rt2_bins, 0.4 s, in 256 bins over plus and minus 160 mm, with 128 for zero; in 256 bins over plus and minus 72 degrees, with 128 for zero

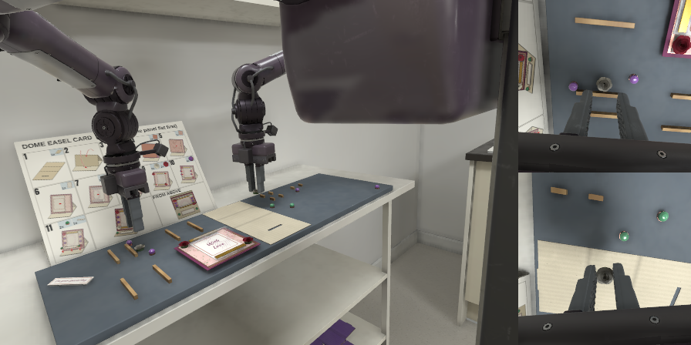R 504 -124 979, 1 0 -100, -97 -24 0, 18. L 527 198 979, 0 0 -100, -100 0 0, 27. Base. Camera -128 386 1221, 75 -62 -24, -65 -75 -8

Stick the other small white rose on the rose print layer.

0 97 205 128 128 128 114 220 128 128 128 128 128 128 192 128 128 128
